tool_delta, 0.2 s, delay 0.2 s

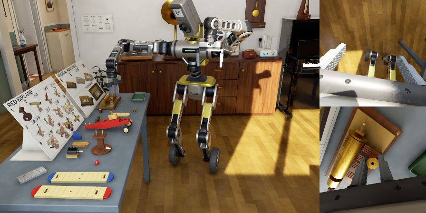R -326 554 1640, 0 100 0, 74 0 68, 23. L 257 307 1363, 0 100 0, -93 0 37, 110. Base. Camera 612, -1 37 93, 100 3 0

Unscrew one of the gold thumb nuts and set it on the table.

R500500500500500390489 L500500500 B500500500
